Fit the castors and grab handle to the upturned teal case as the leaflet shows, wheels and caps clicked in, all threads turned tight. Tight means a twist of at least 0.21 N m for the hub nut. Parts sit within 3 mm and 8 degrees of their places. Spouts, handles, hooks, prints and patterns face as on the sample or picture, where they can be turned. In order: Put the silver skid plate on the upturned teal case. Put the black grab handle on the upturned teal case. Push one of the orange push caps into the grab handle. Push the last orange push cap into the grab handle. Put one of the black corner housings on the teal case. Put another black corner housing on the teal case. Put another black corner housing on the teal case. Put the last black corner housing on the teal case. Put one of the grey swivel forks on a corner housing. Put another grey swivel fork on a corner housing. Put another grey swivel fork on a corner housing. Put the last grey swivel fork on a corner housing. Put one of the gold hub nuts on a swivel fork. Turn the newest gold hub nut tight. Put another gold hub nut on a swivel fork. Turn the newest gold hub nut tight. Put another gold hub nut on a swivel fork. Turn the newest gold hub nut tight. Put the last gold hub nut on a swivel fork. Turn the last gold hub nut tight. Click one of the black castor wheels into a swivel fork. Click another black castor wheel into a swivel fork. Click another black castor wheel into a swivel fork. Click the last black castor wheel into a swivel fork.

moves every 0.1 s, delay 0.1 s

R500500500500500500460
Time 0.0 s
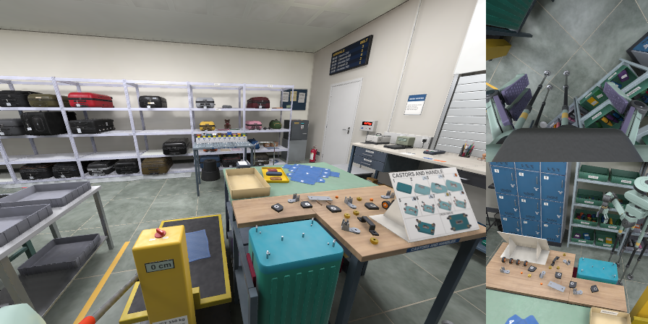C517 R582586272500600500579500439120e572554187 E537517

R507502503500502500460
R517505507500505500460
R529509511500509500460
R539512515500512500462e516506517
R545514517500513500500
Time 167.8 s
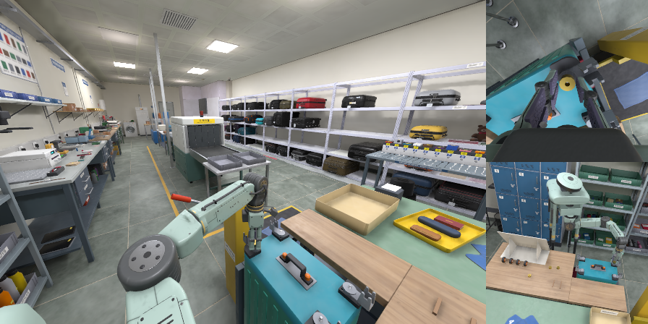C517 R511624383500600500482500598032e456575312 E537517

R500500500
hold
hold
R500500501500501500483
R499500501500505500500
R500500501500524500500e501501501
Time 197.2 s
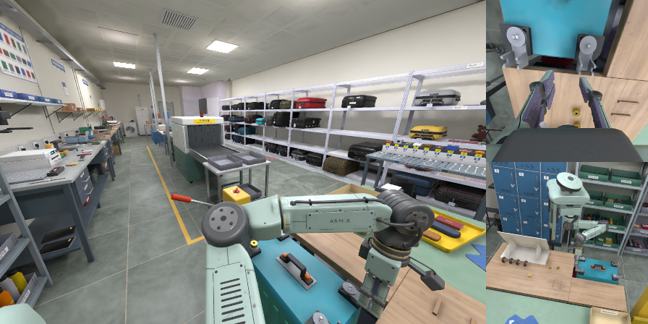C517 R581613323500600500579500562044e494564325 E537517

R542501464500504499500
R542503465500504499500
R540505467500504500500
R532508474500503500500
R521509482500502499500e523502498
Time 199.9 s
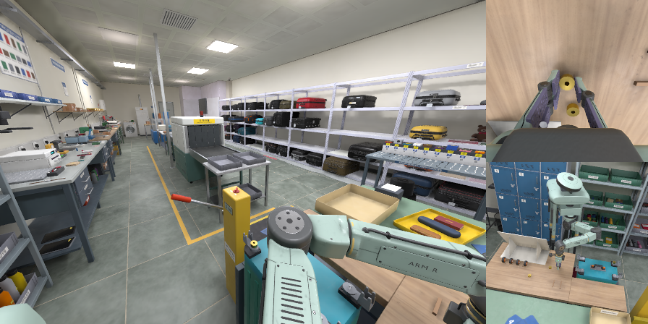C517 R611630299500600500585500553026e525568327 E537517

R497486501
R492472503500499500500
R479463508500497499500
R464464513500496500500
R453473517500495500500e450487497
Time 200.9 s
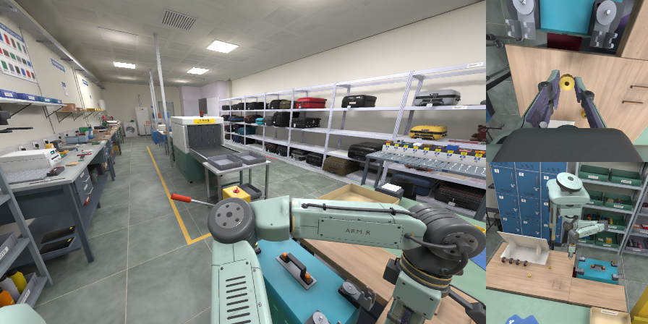C517 R581612310501600501578499563025e492561324 E537517

R445503520499494501500e445511482
R447504520500495501500e449512480
R456505516500496501500e459511482
R469506511500497501500
R483505506
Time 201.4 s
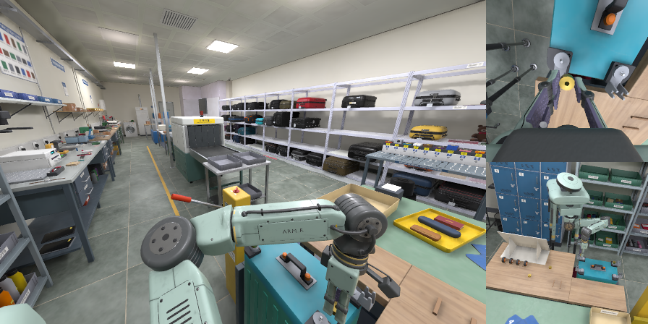C517 R554613320501600500572500570025e465567315 E537517

R493503503500499500500
hold
hold
hold
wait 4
R500509501
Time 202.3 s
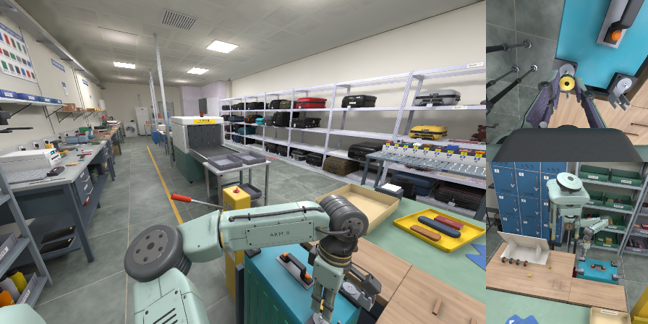C517 R549615322500600500570500571025e461569313 E537517

R500518501
R500518500
R500512500
R499509500
R499508500
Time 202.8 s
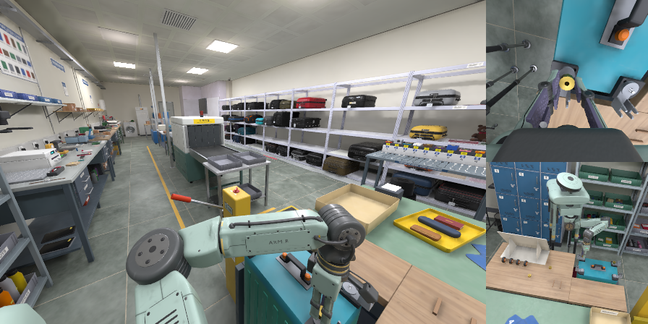C517 R550620322500600500570500571025e460572314 E537517

hold
hold
R500501500500522500500e501506502
R500502500500545500500
R500502500500557500500e502508503
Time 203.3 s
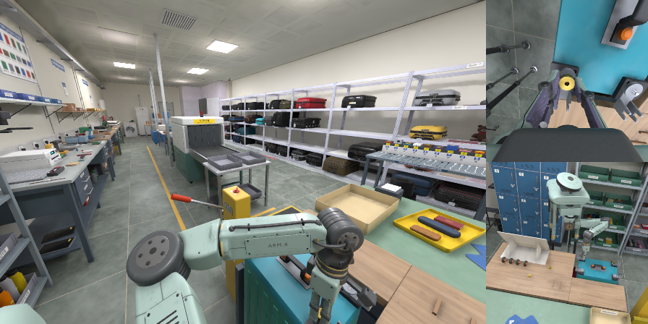C517 R549623322501600500572500570025e460574314 E537517

R500502500501557500500e500501500
R500502500501557500500e501504501
R500501500500557500500e501500500
R500501500500558500500e500500500
R500501500500557500500e501502501
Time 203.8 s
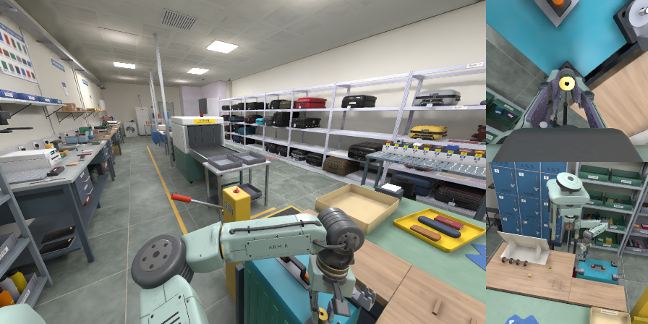C517 R550623322500600500595500469025e460577315 E537517

R500501500500557500500e500500500
R500502500500558500500e501503501
R500502500501557500500e501500500
R500502500500557500500e501499500
R500502500500557500500e501503501
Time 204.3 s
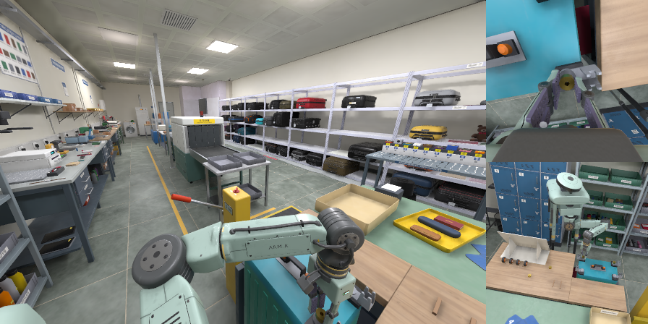C517 R550623322500600500525500403025e461577316 E537517

R500502500501558500500e500498499
R500501500500557500500e500500500
R500501500500557500500e500504501
R500501500501558500500e499501500
R500502500501554500510e500501500
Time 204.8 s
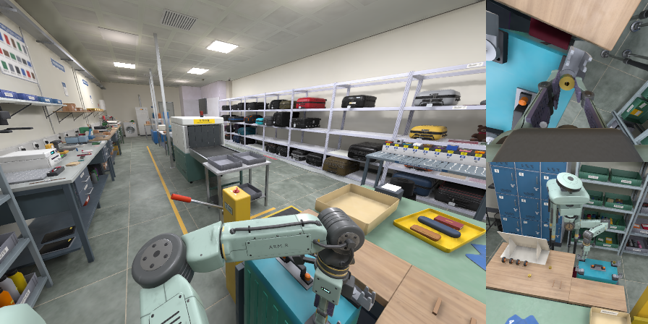C517 R550623322500600500432500427025e461577316 E537517

R500502500500534500507
R501501501500509500500
R501499501500479500500e498492498
R500499500500457500500
R499500500500446500500e496480493
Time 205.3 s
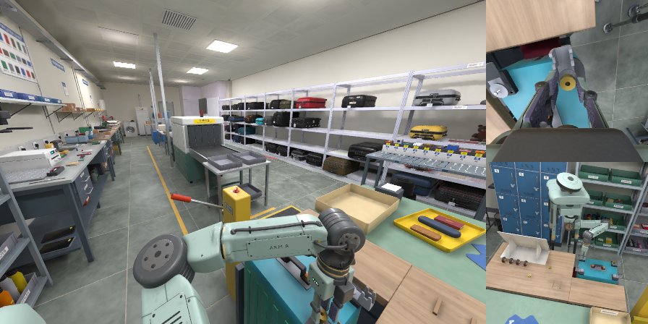C517 R550623322500600500409500458032e461577315 E537517

R500500500500443500500
R500500501500443500500e497476491
R500500500500444500500
R499500500500443500500e499477490
R499500500500444500500e499489495
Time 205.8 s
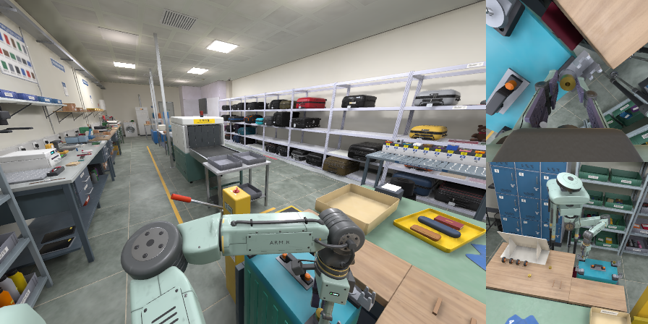C517 R550623322500600500485500401032e460566312 E537517

R499500500500444500500e499496498
R500500500500443500500e499503501
R500500500500444500500e499502500
R500500500500443500500
R500500500500443500500e499498499
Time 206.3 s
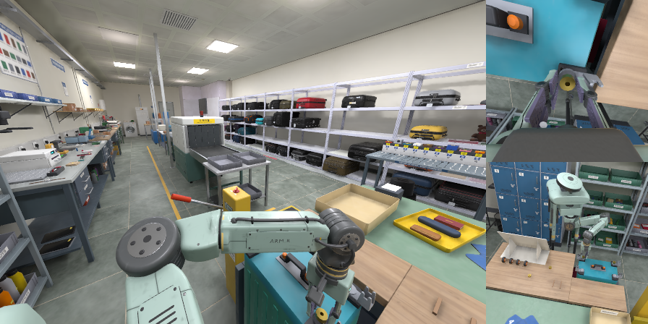C517 R549623322500600500575500434032e460563311 E537517

R500500499500444500500e499500500
R500500499500444500500e499505502
R500500500500443500500
R500500500500444500500e499503501
R500500500500447500483
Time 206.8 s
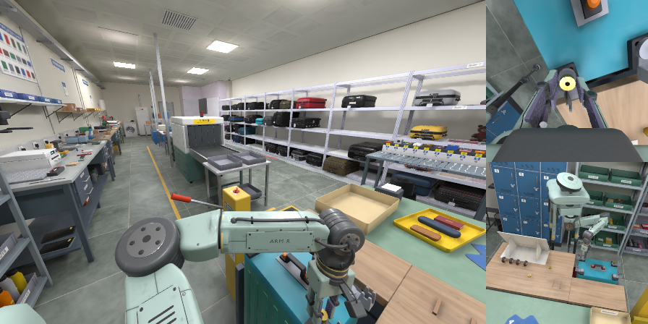C517 R549623322500600500596500528032e460562310 E537517

R501500500500467500500
R501500501500492500500
R501500500500521500500
R500500500500543500500
R500500500500555500500
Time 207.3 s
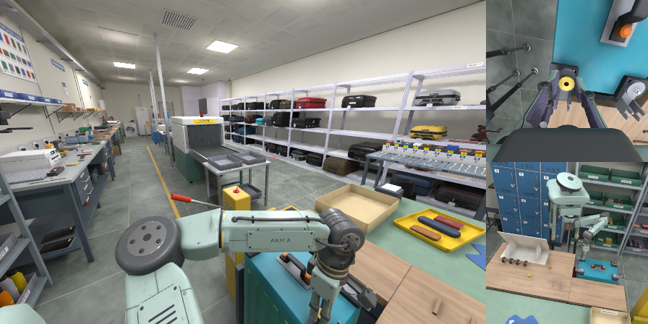C517 R550623322500600500579500562026e460563311 E537517

R500500500500557500500e500523508
R500500500500556500500
R500500500500556500500e501519506
R500500500500556500500
R500500500500556500500e500507502
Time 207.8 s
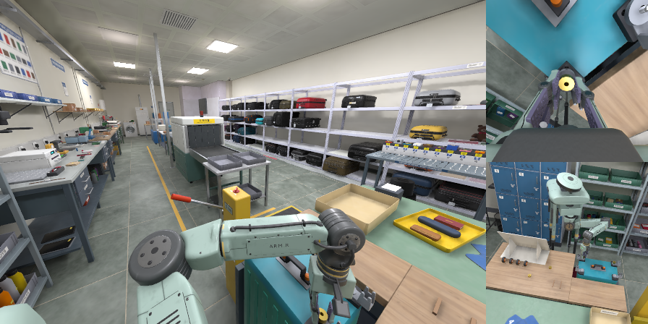C517 R550623322500600500595500468025e460575315 E537517

R499500500500557500500e499499499
R499500500500557500500e499502500
R499500500500557500500e499498499
R499500500500556500500e500500500
R499500500500557500500e500501500
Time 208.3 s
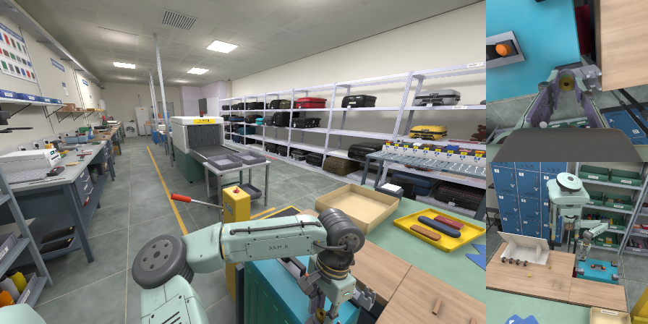C517 R550623322500600500525500403025e461577315 E537517

R500500500500556500500e498498499
R500500500500556500500e500500500
R500500500500557500500e498498499
R500500501500557500500e500500500
R500500501500554500500e499504501
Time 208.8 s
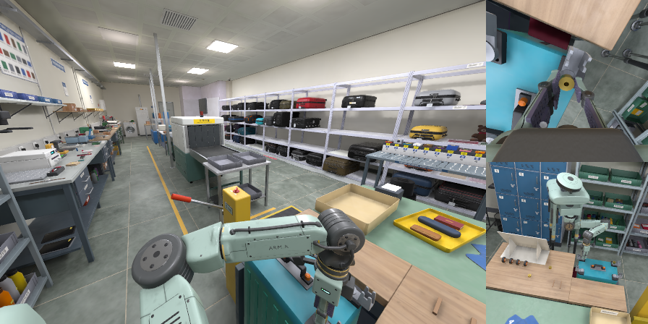C517 R549623322500600500432500427025e461577315 E537517

R500500501500534500500
R500500500500514500500
hold
hold
R501500501500499500510
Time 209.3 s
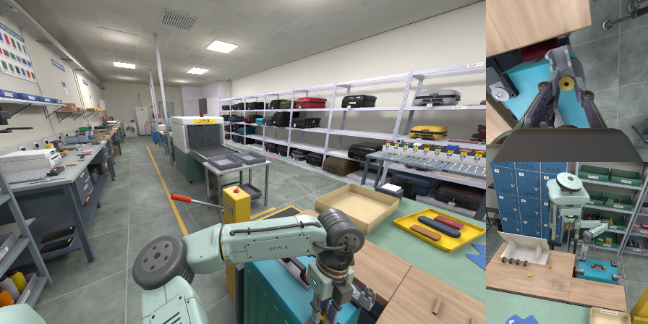C517 R549623322500600500404500470025e461578316 E537517

R501500501500495500507
R501500501500476500500
R500500500500457500500e498484495
R500500500500447500500
R500500500500444500500e497479493
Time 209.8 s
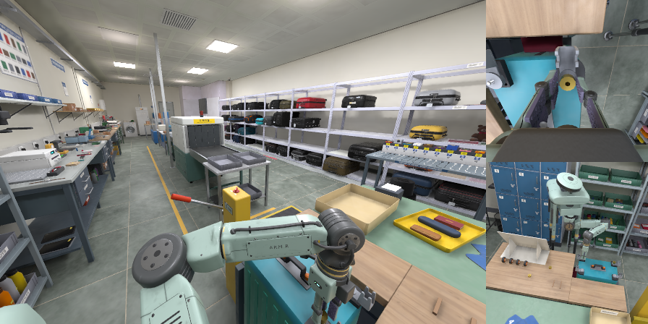C517 R550623322500600500418500442032e461576315 E537517

R500500500500443500500
R499499500500444500500e498477491
R499500500500444500500
R499500500500443500500
R500500500500444499500e499495497
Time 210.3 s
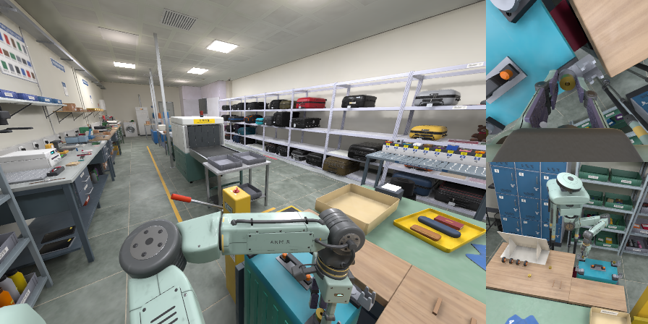C517 R549623322500600500505500400032e460564311 E537517

R500500500500442500500e499499499
R500500500500444500500e499505502
R500500500500444500500
R500500500500444500500e499501500
R499500499500442500500
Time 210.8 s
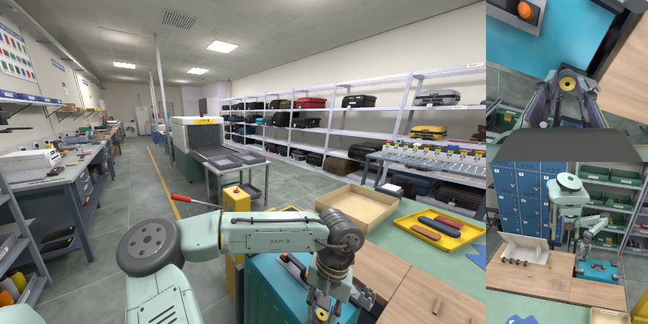C517 R549623322500600500586500450032e460563310 E537517

R500500499500443500500e498504501
R500500500500444500500
R501500500500444500500e500501501
R500500500500447500483e500501500
R501500500500467500500
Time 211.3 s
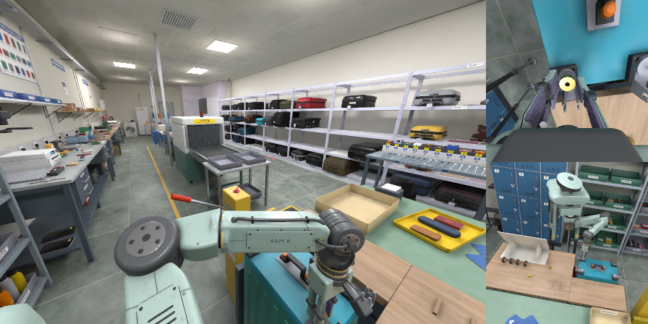C517 R549623322500600500588500547032e460562310 E537517

R501500501500491500500
R501500501500521500500
R500500500500543500500
R500500500500555500500e500524509
R500500500500557500500
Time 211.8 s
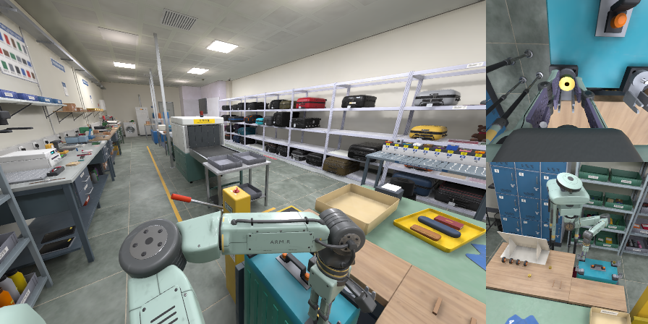C517 R550623322500600500589500547025e460566312 E537517

R500500500500557500500e501520507
R500500500500556500500
R500500500500557500500e502517505
R500500500500556500500e499502500
R500500500500557500500e499498499
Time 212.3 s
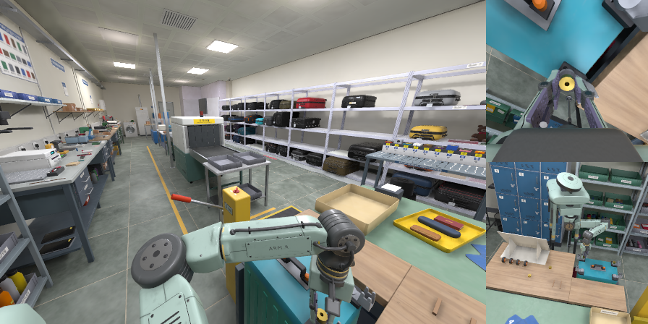C517 R549624322500600500587500450025e461577315 E537517

R500500500500556500500e501503501
R500500500500557500500e500500500
R500500499500556500500e500500500
R500500499500556500500e499498499
R500500500500556500500e499498499
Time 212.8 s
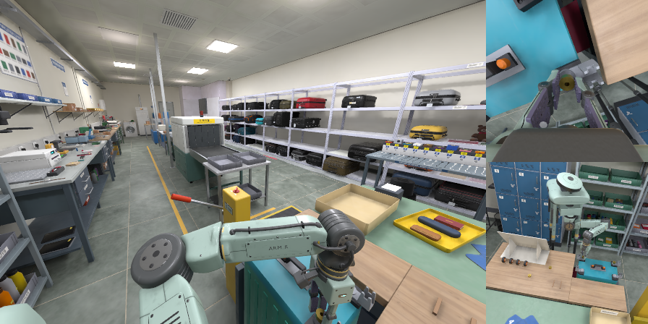C517 R550624322500600500504500400025e460577315 E537517

R499500500500556500500
R499500500500557500500e499499499
R499500500500557500500e500498499
R500500500500553500510
R500500500500534500507
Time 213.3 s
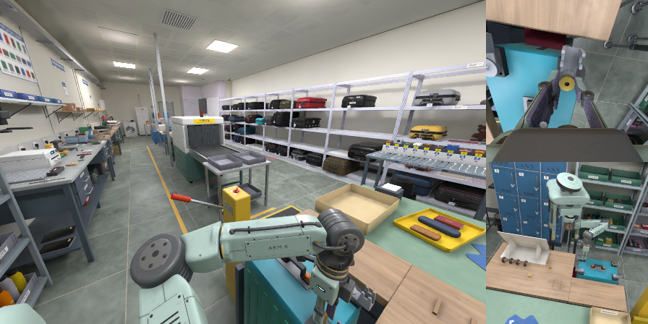C517 R549623322500600500418500443025e460577315 E537517

R501500500500509500500
R501500500500479500500e500490498
R500500501500457500500
R499500501500445500500e497478493
R500500500500444500500
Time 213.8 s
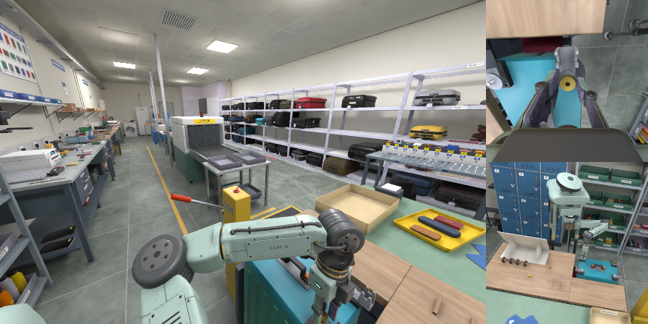C517 R550624322500600500418500442032e460577315 E537517

R500500500500444500500e499479493
R499500500500443500500
R499499500500443500500e499477491
R500500500500443500500
R500500500500444500500e499492497
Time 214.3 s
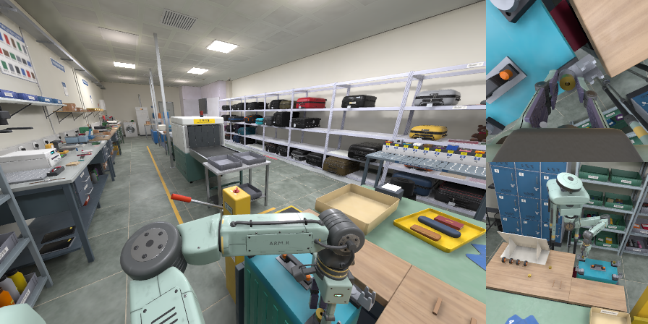C517 R549623322500600500505500400032e460566311 E537517

R499500500500444499500
R499500500500443499500e498504500
R500500500500443500500
R501500499499444500500e501501501
R500500499500443500500e500499500
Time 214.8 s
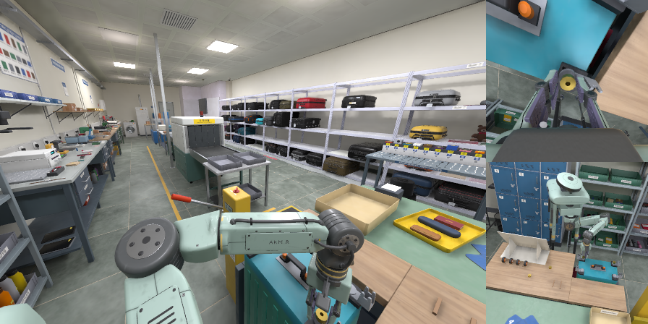C517 R549624322500600500587500450032e459563310 E537517

R500500499500443500500e500505502
R500500500500444500500e500501500
R500500500500444500500e500498499
R500500500500447500500e499501500
R500500500500466500500
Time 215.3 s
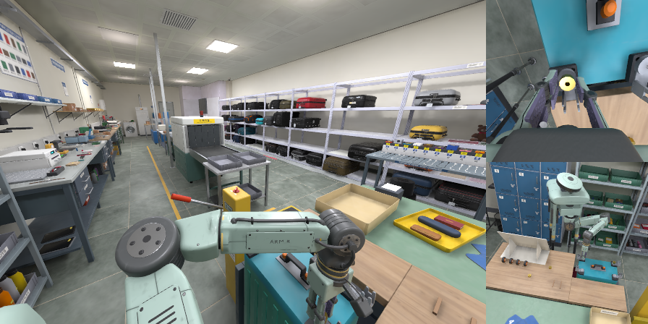C517 R549623322500600500588500547032e460563310 E537517

hold
R500500500500498500500
hold
R500500500500500500483
R500500501500501500500
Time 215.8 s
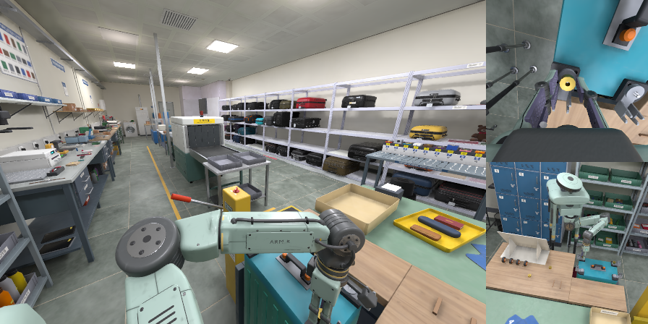C517 R549623322500600500570500571032e460563310 E537517

R501500501500505500500
R501500500500523500500
R500500499500543500500
R500500499500554500500
R500500499500558500500e502522508
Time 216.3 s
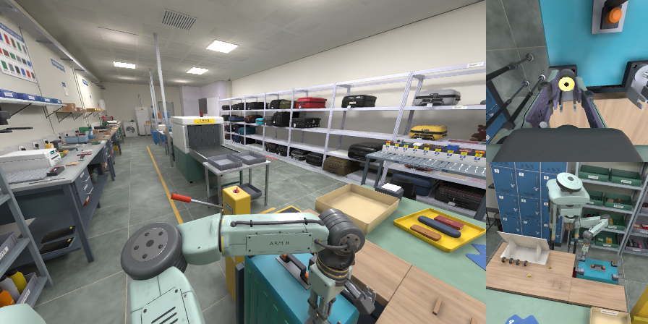C517 R550623322500600500593500538026e460567312 E537517

R500500499500556500500
R500500499500557500500e503518506
R500500499500557500500e501514504
R499500499500557500500e501501500
R499500499500557500500e501501500
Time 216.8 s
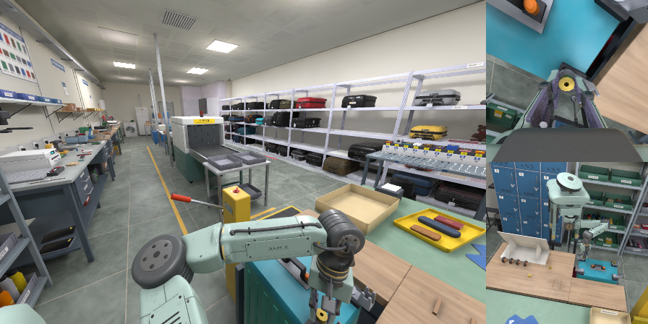C517 R550624322500600500582500442025e460577315 E537517

R499500500500557500500e500498499
R499500500500557500500e500498499
R499500500500556500500e501504501
R499500500500557500500e500497499
R499500500500556500500e500497499
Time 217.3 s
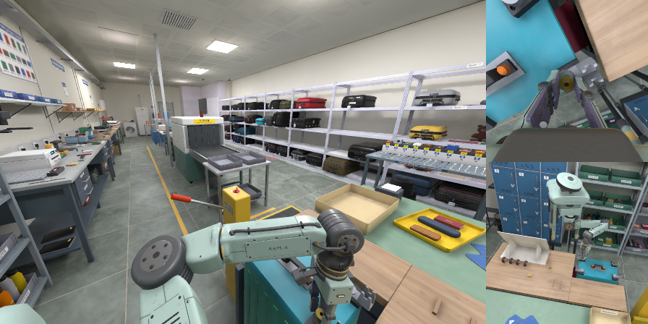C517 R550624322500600500504500400025e460578315 E537517

R499500500500556500500e502503501
R499500501500558500500e500500500
R499500501501557500500e500501500
R500500501501553500510e500500500
R500500501500534500507
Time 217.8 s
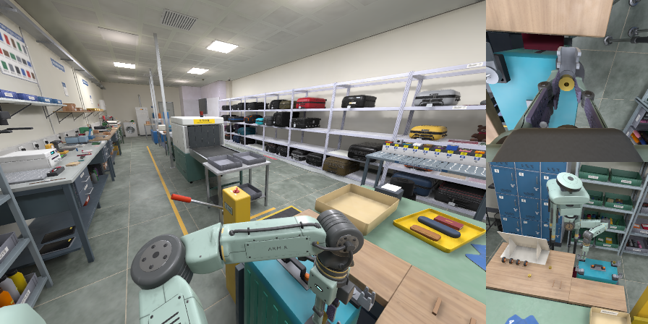C517 R549624322500600500413500451025e460577315 E537517

R501500501500509500500
R501500500500479500500e501490498
R501500500501457500500
R500500500500445500500e498478493
R499500500500444500500
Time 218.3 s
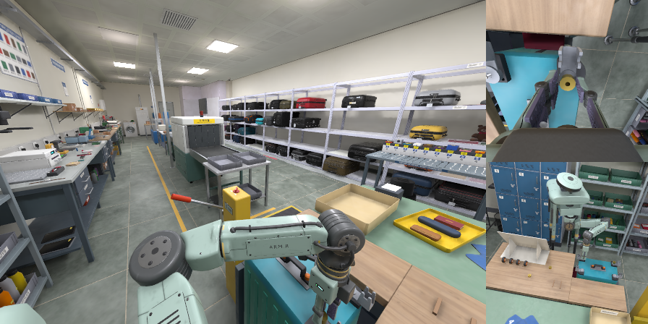C517 R550624322500600500418500442033e460574315 E537517

R499500501500443500500e498478492
R500500500500444500500
R500500500500444500500e500479492
R500499500500444499500e499493496
R499499500500443499500
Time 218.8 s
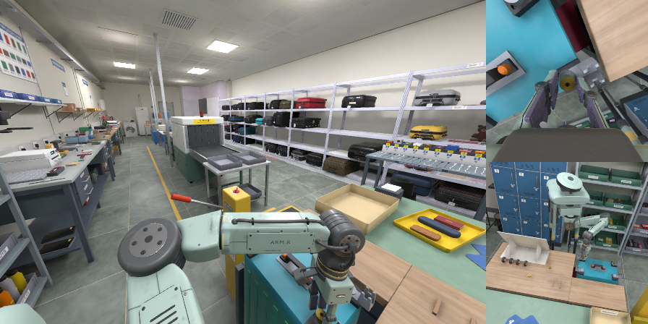C517 R549624322500600500515500401033e460564311 E537517

R499500500500444500500e499504501
R499500500499445500500
R501501500499444500500e500502501
R500500500500443500500e500499500
R500500499500443500500e499503501
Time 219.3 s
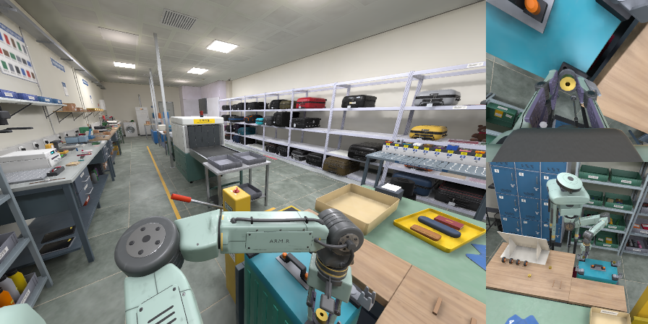C517 R549624322500600500591500460033e459563310 E537517

R500500500500444500500e499501500
R500500500500444500500e500497499
R500500500500443500500e500500500
R500500499500448500482
R501500500500467500500
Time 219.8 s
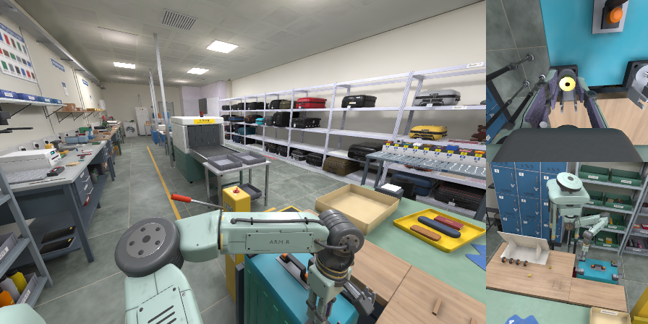C517 R549624322500600500584500555033e459563310 E537517

R501500501500491500500
R500500500500521500500
R500500500500543500500
R500500499500554500500e500521508
R500500499500557500500
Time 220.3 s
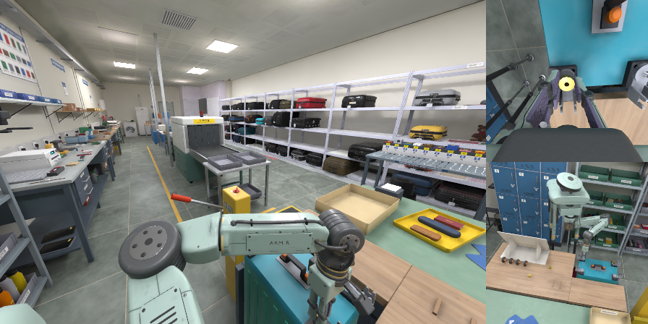C517 R549624322500600500588500547025e460566311 E537517

R500500499500557500500
R500500499500556500500e502519506
R500500499500556500500
R500500499500556500500e502513504
R500500499500556500500e500500500
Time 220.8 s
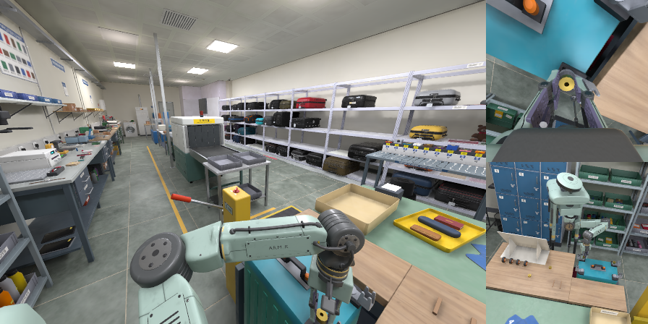C517 R550624322500600500582500442025e460576315 E537517

R499500499500557500500
R499500500500557500500e500501500
R499500500500557500500e499498499
R499500500500557500500e500501500
R499500500500557500500e499498499
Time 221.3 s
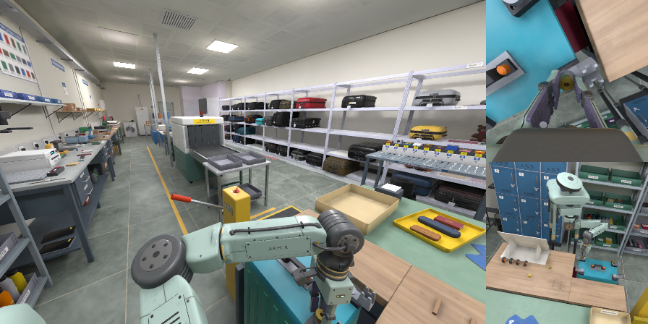C517 R550624322500600500495500400025e460577315 E537517

R499500500501557500500e499499499
R499500500501557500500e499502500
R499500501500557500500e499498499
R499500501500554500500e500500500
R499500501500534500500
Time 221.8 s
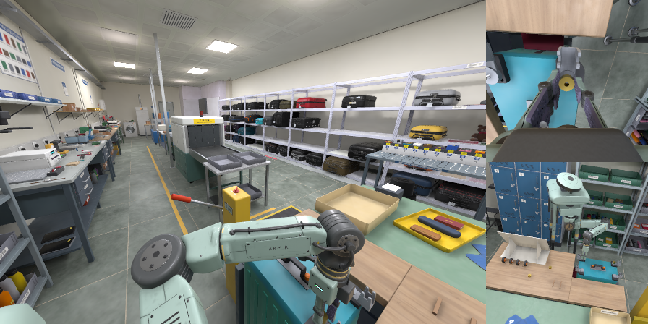C517 R549624322500600500413500451025e460577315 E537517

R500500501500513500500
hold
hold
R500500501500499500510
R501500501500495500507
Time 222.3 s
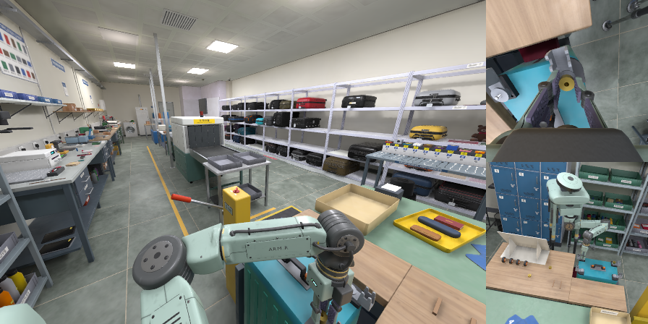C517 R549624322500600500404500470025e461578316 E537517

R501500501500476500500e499492498
R501500500500456500500
R500500500500445500500e497479493
R499500500500444500500
R499500501500444500500e498478492
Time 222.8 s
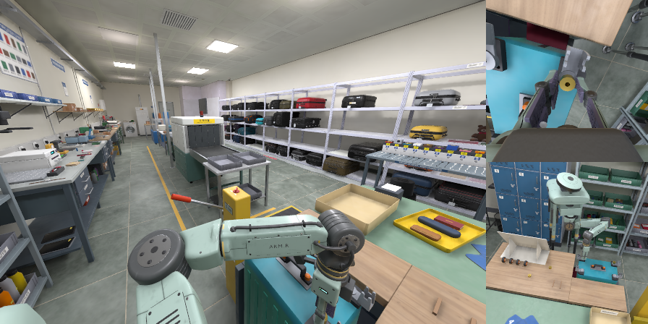C517 R550624322500600500439500421032e460573314 E537517

R500500500500444500500
R500500500500444500500e500477491
R500500500500443500500e499486494
R499499500500443500500e500496498
R499500500500444500500
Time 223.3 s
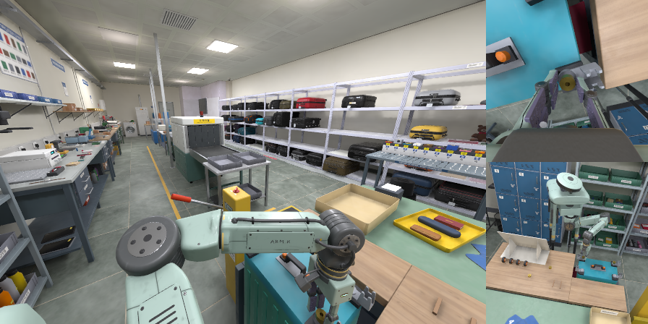C517 R549624322500600500534500406032e460563311 E537517

R499500500500444500500e499501500
R500500500500443500500e499501500
R500500500500443499500e499505501
R500500499500444500500
R500500499500443500500e500502501
